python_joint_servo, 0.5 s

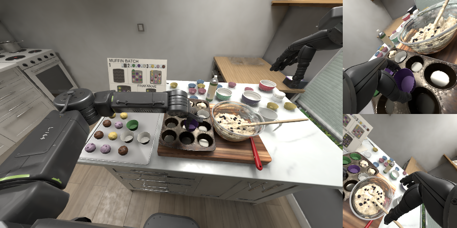R joints 156 59 -126 108 101 -76 43, 477 -278 1291, 0 0 -100, 100 0 0, 81, tips 13 -10 103, 18 89 104, 3 90 105, -11 90 102, -24 88 86. L joints 87 24 -90 109 56 -70 70, 493 -45 1035, -5 -8 -100, -92 39 1, 58, tips 12 -5 104, 20 -76 105, 5 -75 105, -8 -35 49, -18 -34 44. Torso joints 766. Base. Camera 135 7 1440, 71 8 -70, 11 -99 0
right.servo_j([2.731, 1.032, -2.193, 1.883, 1.766, -1.335, 0.747])
right.gripper.move(0.081)
right.move_thumb(0.013, -0.010, 0.103)
right.move_index(0.018, 0.089, 0.104)
right.move_middle(0.003, 0.090, 0.105)
right.move_ring(-0.011, 0.090, 0.102)
right.move_little(-0.024, 0.088, 0.086)
left.servo_j([1.525, 0.418, -1.566, 1.910, 0.976, -1.221, 1.220])
left.gripper.move(0.058)
left.move_thumb(0.012, -0.005, 0.104)
left.move_index(0.020, -0.076, 0.105)
left.move_middle(0.005, -0.075, 0.105)
left.move_ring(-0.008, -0.035, 0.049)
left.move_little(-0.018, -0.034, 0.044)
torso.move(0.766)
base.move(0.000, 0.000, 0.000)

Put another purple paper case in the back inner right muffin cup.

right.servo_j([2.730, 1.030, -2.191, 1.884, 1.767, -1.336, 0.749])
left.servo_j([1.514, 0.137, -1.641, 1.586, 0.904, -1.204, 1.366])
left.gripper.move(0.044)
left.move_thumb(0.013, -0.014, 0.104)
left.move_index(0.019, -0.072, 0.105)
left.move_middle(0.005, -0.072, 0.105)
left.move_little(-0.017, -0.034, 0.045)
